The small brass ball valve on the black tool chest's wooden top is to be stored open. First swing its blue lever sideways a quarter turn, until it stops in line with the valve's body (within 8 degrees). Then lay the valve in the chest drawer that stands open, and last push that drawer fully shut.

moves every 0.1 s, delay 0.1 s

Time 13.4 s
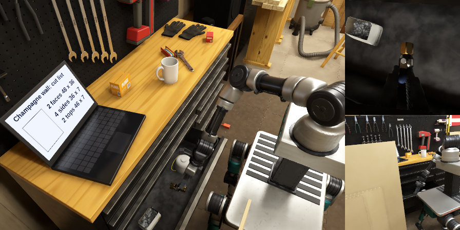C546 R511797404464591478537536586014e575659450

R501542501
R500528501
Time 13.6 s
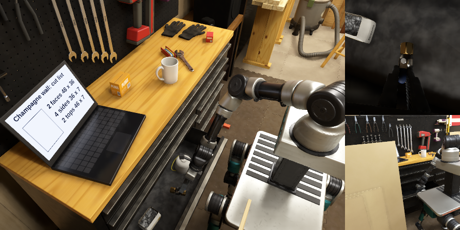C546 R512806404464591478536536586014e574666446

R500518501
R500510501
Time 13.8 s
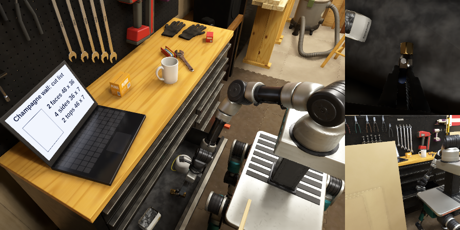C546 R511809404464591478537535586014e574669444

R500506500500500500522
R500504500
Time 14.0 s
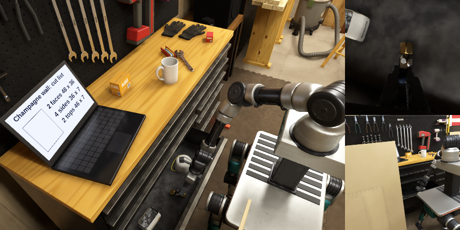C546 R512810404464590478536536586014e574670443

hold
hold
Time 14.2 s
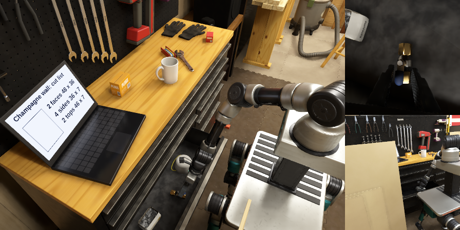C546 R511811404464591478536536586036e574670443

hold
R501496501
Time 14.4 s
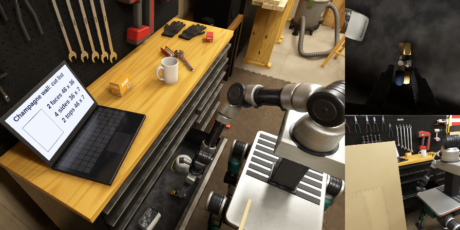C546 R511811404464591478537536586036e574670443

R502490502e508495509
R503480503e510487516
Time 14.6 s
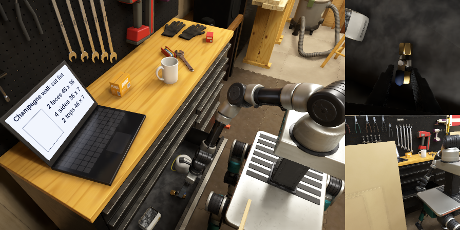C546 R512810404464591478537535586036e574669444

R504469503e511479521
R504457503e509468525
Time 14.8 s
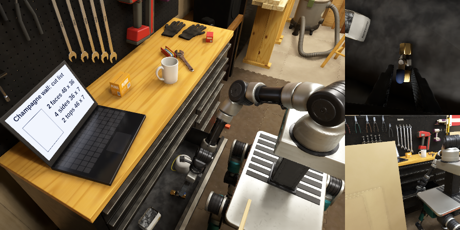C546 R512806404464591478537535586036e576667447

R503448501e505459525
R502442501
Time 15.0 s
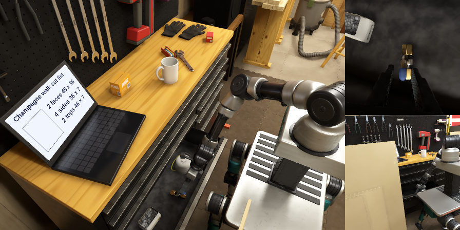C546 R513798405464591478537535586036e578661451

R501439500
R501444501
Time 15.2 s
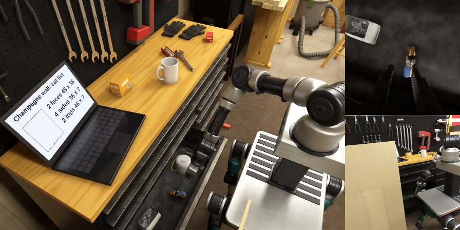C546 R513788405464591478537535586036e578652455

R501454500
R501469500
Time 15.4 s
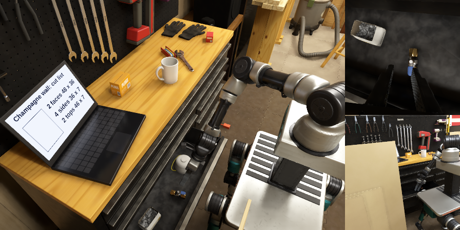C546 R513779405464591478537535586036e578645457

hold
hold
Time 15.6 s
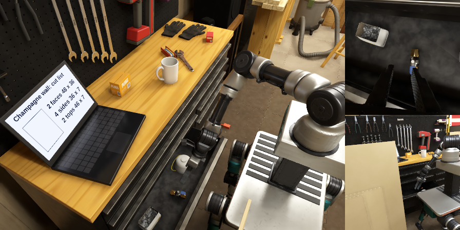C546 R513775405464591478537535586036e578641458

hold
R501500498
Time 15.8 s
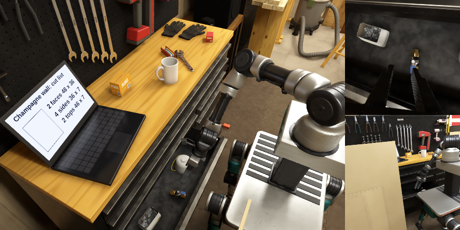C546 R513775405464591478537535586036e578641458

R505499490501500497500e496499498
R510497478502501494500e487497493
R516495461505501489500e470493483
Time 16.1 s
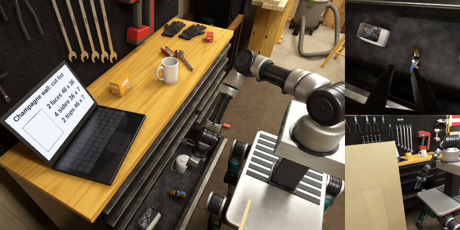C546 R514775404465591478537535586036e576640457

R521493448506501486500
R525492439507501484500
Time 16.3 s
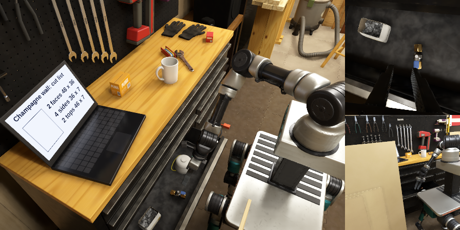C546 R517774397471594481540530587036e570639454

R527491436508501483500e444490455
R528490436508501482500e445494448
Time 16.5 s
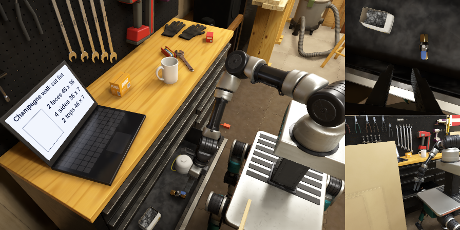C546 R521772387479597485543523587036e561638447

R527491437508501482500e449498444
R526500441507501482500e456507443
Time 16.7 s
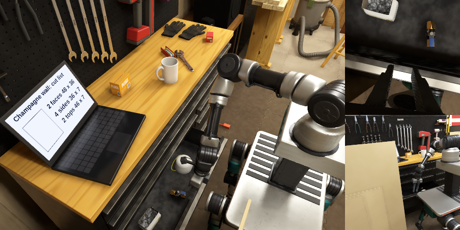C546 R525771376489599490545514588036e552637438

R521511449506501485500e466516448
R512527467504500490500e480527460
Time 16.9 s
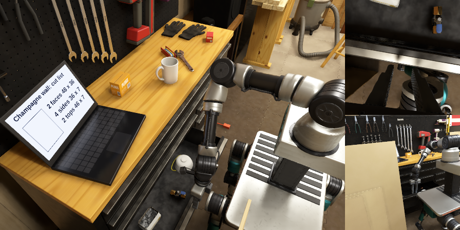C546 R529771366499600494547506588036e546639429

R501538486e491530473
R487534502501500500500e498525485
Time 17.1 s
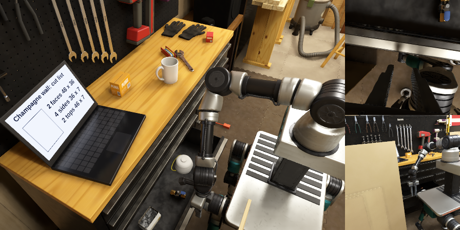C546 R531775361505600496547501588036e543644423

R476523511501500503500e500514493
R466510517503500507500e500503498
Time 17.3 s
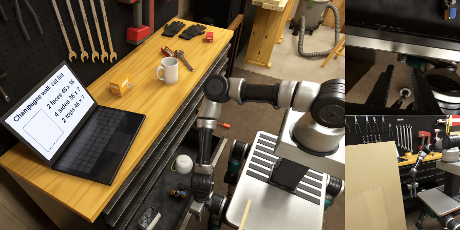C546 R529781361505600497547500588036e543647422

R460505521505500511500e498499497
R453503525508500516500e498499497
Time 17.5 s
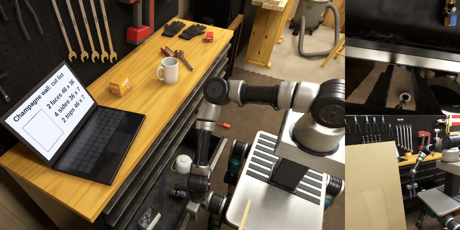C546 R525783363502600498547501588036e543647421

R445503530511500520500e498502495
R446503530512500522500e499506494
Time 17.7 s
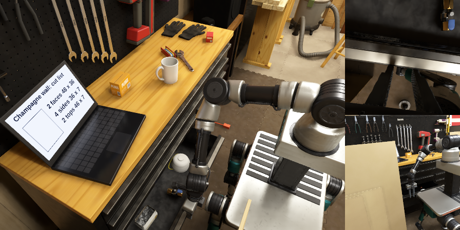C546 R517783368493600503547501588036e543647420

R447502529512500522500e499508493
R447501528511500522500e500512493
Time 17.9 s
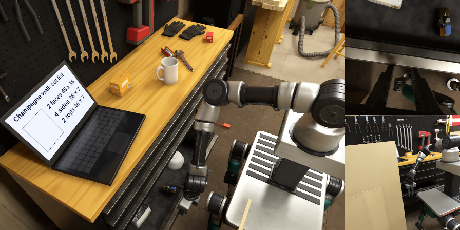C546 R508784372481598510547500588036e543649419

R449501527510500520500e501513494
R454500525507500515500e501510495
